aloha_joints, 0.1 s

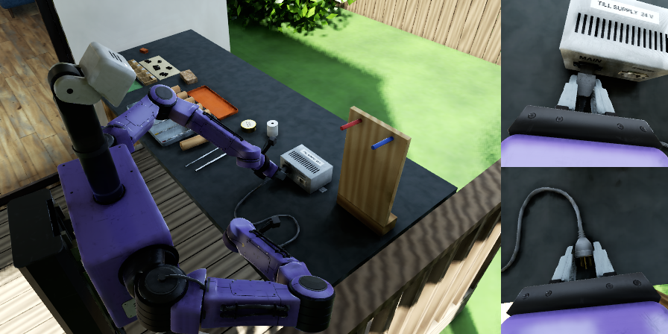R joints 79 30 67 120 4 88 74, 443 -39 19, 57 8 -82, 14 -99 0, 33. L joints 92 44 59 96 24 58 74, 636 238 41, 64 10 -76, 15 -99 0, 28. Torso joints 755. Base. Camera 54 -694 1053, 33 67 -66, 88 -48 -4
[1.613, 0.766, 1.032, 1.679, 0.426, 1.017, 1.294, 0.30, 1.385, 0.529, 1.171, 2.099, 0.077, 1.527, 1.284, 0.35, 0.755, 0.000, 0.000, 0.000]

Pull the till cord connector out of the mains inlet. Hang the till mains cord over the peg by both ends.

[1.620, 0.784, 1.021, 1.728, 0.416, 1.040, 1.302, 0.19, 1.381, 0.527, 1.173, 2.090, 0.084, 1.520, 1.281, 0.00, 0.755, -0.001, 0.000, 0.001]
